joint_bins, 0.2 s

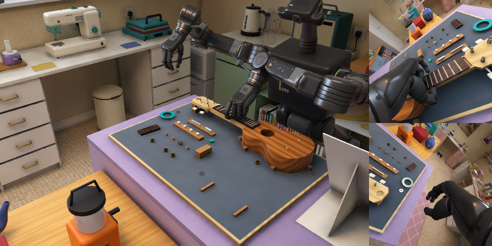R joints 125 82 -76 114 -91 92 -148, 423 -386 179, 0 0 -100, 100 0 0, 20, tips 15 29 125, 24 64 126, 6 64 125, -10 40 66, -21 39 60. L joints 117 15 -88 120 69 -96 108, 410 -38 70, 3 -7 -100, -100 -4 -3, 28, tips 17 -16 107, 19 -77 108, 6 -43 70, -10 -40 62, -21 -40 55. Torso joints 165. Base. Camera 1246 668 686, -55 -66 -51, -77 64 -1

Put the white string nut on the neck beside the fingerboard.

128 128 128 128 128 128 128 52 128 128 128 128 128 128 128 128 128 128 128 128 128 128 128 129 129 129 127 129 129 124 75 127 128 127 127 128 128 128 128 129 128 128 128 128 128 128 128 128 128 128
